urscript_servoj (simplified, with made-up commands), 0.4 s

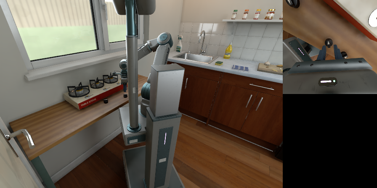R joints 48 41 90 137 -52 55 4, 350 136 69, 0 2 -100, 96 -28 0, 26. Torso joints 429. Base. Camera -701 273 605, 85 -23 -48, -26 -97 0
servoj([0.8387, 0.7104, 1.5762, 2.3987, -0.9019, 0.9607, 0.0676])
rq_move(196)
set_torso([0.429])
set_base([0.000, 0.000, 0.0000])

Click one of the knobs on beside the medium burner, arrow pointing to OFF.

servoj([0.8257, 0.7083, 1.5589, 2.4039, -0.9115, 0.9502, 0.0799])
set_base([0.000, 0.000, 0.0001])
